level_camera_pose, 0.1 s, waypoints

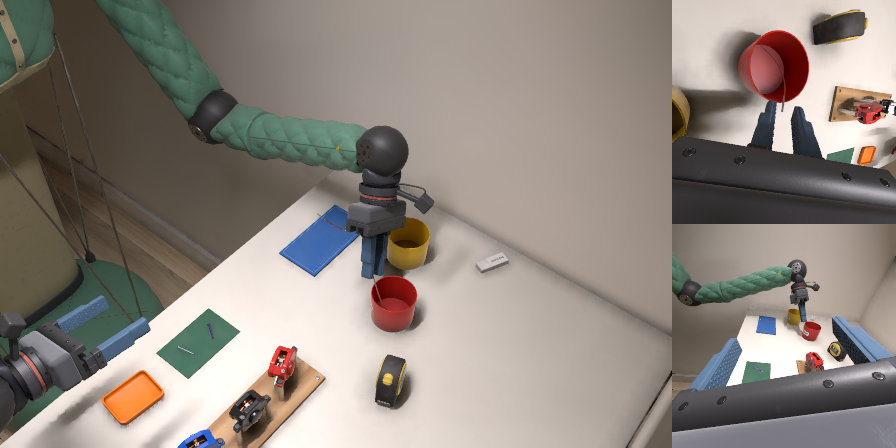R -295 861 626, 69 7 72, 68 -41 -61, 110. L 75 1020 845, -5 84 -54, -64 -45 -62, 20. Camera 1105, 1 73 68, 100 -1 0
R426715406569507572568459439110 L519755461495584446436455438020

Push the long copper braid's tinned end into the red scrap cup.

L516744467498579439434453441020
